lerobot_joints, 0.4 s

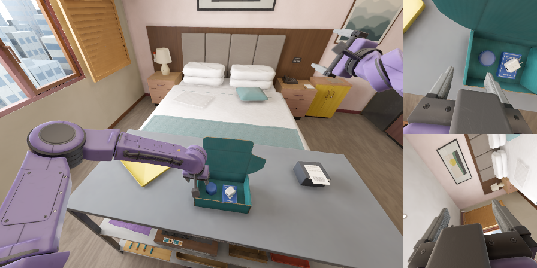R joints 140 37 38 68 69 0 -16, 777 -299 1437, 97 24 2, -3 21 -98, 94. L joints 109 31 57 107 -77 -70 98, 512 100 965, 26 0 -96, 1 -100 0, 69. Torso joints 824. Base. Camera 134 15 1551, 76 14 -64, 18 -98 0
{"right_j1.pos": 139.7, "right_j2.pos": 36.7, "right_j3.pos": 37.9, "right_j4.pos": 68.1, "right_j5.pos": 69.5, "right_j6.pos": -0.5, "right_j7.pos": -16.3, "right_grip.pos": 100, "left_j1.pos": 108.5, "left_j2.pos": 30.7, "left_j3.pos": 57.4, "left_j4.pos": 107.0, "left_j5.pos": -77.5, "left_j6.pos": -70.3, "left_j7.pos": 97.5, "left_grip.pos": 73, "t1.pos": 824.4, "forward.pos": 0.0, "left.pos": 0.0, "turn_left.pos": 0.0}

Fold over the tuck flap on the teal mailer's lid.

{"right_j1.pos": 133.2, "right_j2.pos": 36.2, "right_j3.pos": 33.7, "right_j4.pos": 65.8, "right_j5.pos": 60.6, "right_j6.pos": -38.3, "right_j7.pos": 31.3, "right_grip.pos": 100, "left_j1.pos": 108.5, "left_j2.pos": 30.7, "left_j3.pos": 57.4, "left_j4.pos": 106.9, "left_j5.pos": -77.5, "left_j6.pos": -70.3, "left_j7.pos": 97.5, "left_grip.pos": 73, "t1.pos": 824.6, "forward.pos": -0.1, "left.pos": 0.0, "turn_left.pos": 0.0}
